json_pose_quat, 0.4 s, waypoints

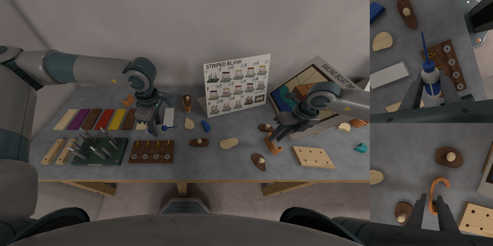R 435 -432 69, 0 0 -100, 2 -100 0, 26. L 439 117 138, 0 0 -100, -97 23 0, 37. Base. Head 0 52. Camera 130 -2 579, 62 0 -79, 0 -100 0
{"right": {"position": [0.435, -0.432, 0.069], "rotation": [0.000, 1.000, 0.009, -0.002], "gripper": 0.026}, "left": {"position": [0.439, 0.117, 0.138], "rotation": [0.000, -0.622, 0.783, 0.001], "gripper": 0.037}, "base": [0.000, 0.000, 0.000], "head": [0.000, 0.902]}

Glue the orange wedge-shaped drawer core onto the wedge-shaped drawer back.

{"right": {"position": [0.434, -0.431, 0.035], "rotation": [0.000, 1.000, 0.009, -0.001]}, "left": {"gripper": 0.027}}
